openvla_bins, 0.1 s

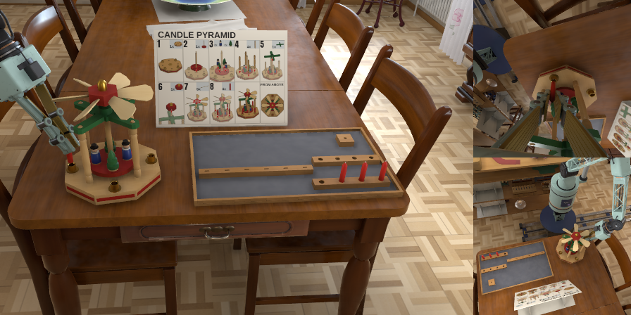R -423 -37 1191, 45 80 40, 26 -54 80, 12. Base. Camera 1544, 4 -82 -57

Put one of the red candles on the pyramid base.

128 130 129 128 128 128 0 128 128 128
